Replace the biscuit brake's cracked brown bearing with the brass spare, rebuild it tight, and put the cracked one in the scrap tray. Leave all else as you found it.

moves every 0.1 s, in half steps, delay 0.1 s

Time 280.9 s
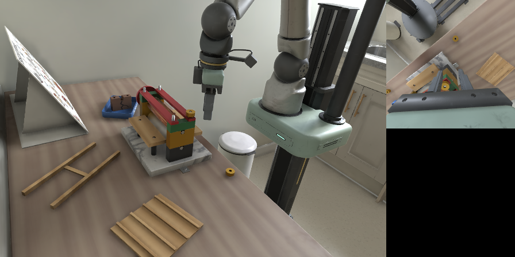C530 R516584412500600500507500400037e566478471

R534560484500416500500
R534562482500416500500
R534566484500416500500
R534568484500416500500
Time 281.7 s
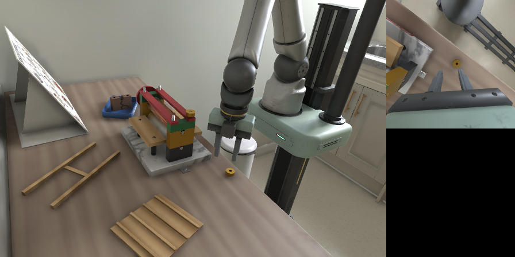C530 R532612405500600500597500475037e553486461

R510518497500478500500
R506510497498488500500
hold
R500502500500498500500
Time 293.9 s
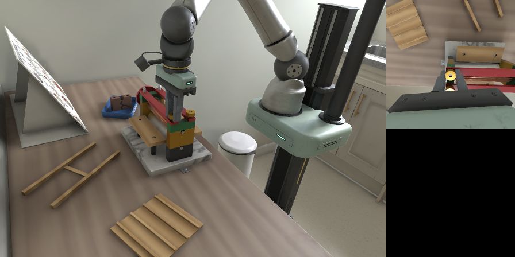C530 R494586411500600500446500584023e530495487

R500500500500610500500
R500500500500608500500e523484479
R500500500500608500500
R500500500500610500500
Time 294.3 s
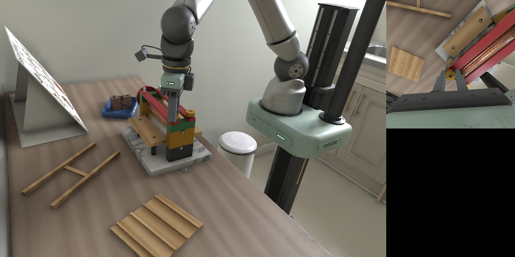C530 R494586411500600500524500597023e536491482

R500500500500610500500
R500500500500608500500
R500500500500608500500
R500500500500610500500
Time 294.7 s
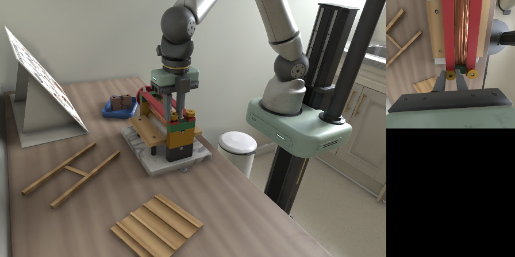C530 R494586411500600500588500547023e542488477

R500500500500610500500
R500500500500608500500
R500500500500608500500
R500500500500610500500
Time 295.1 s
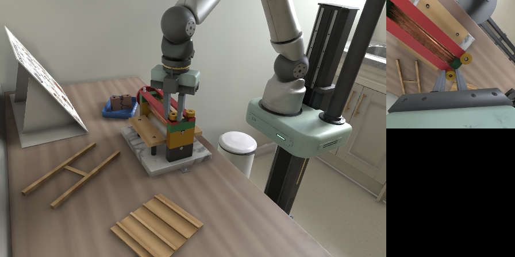C530 R494586411500600500594500466023e546486472

R500500500500610500500e510498487
R500500500500610500500
R500500500500608500500
R500500500500608500500
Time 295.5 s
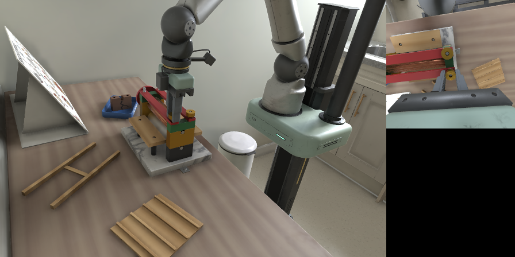C530 R494586411500600500538500407023e549486468

R500500500500610500500
R500500500500610500500
R500500500500608500500
R500500500500608500500
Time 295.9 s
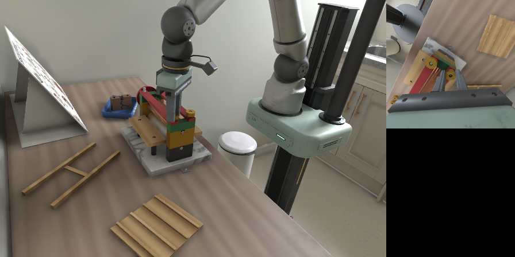C530 R494586411500600500457500410023e553485464

R500500500500610500500
R500500500500610500500
R500500500500604500500
R500500500500572500500
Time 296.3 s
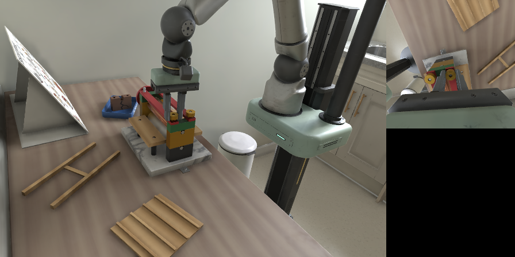C530 R494587411500600500404500471023e556485461

R500500500500538500500
R500500500500516500500
hold
hold
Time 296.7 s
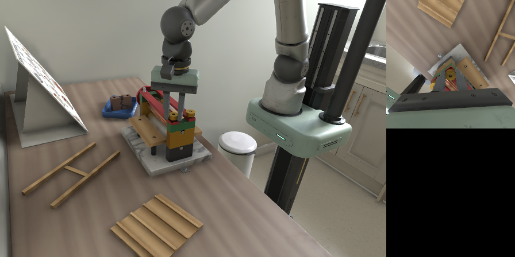C530 R494587411500600500400500508023e557485459

R500500500500500500513
hold
hold
hold
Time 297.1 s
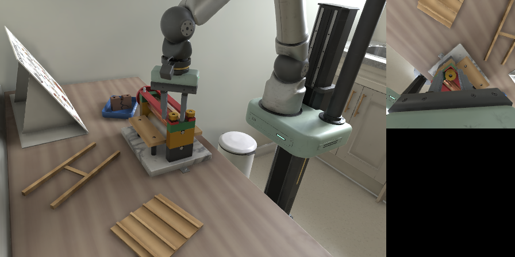C530 R494587411500600500400500508036e557485459

R500500500500492500500
R500500500500452500500
R500500500500412500500
R500500500500394500500e483500522
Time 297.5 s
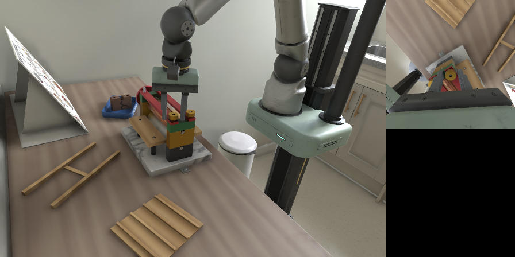C530 R494587411500600500401500483036e556485460

R500500500500392500500
R498500500500392500500
R500500500500390500500
R500500500500390500500
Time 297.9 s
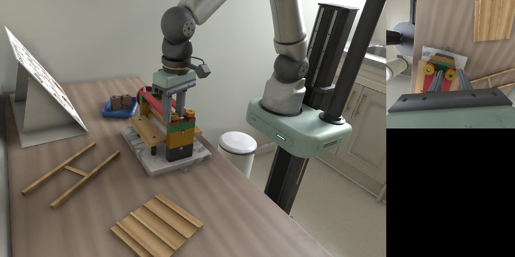C530 R493587411500600500446500416036e553485464

R500500500500392500500
R502500500500392500500
R500500500500390500500
R500500500500390500500
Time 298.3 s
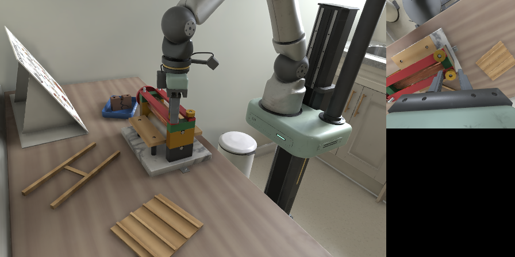C530 R494586411499600500526500403036e551485467

R500502500502392500500
R500500500502392500500
R500500500500390500500e479506523
R500500500500390500500
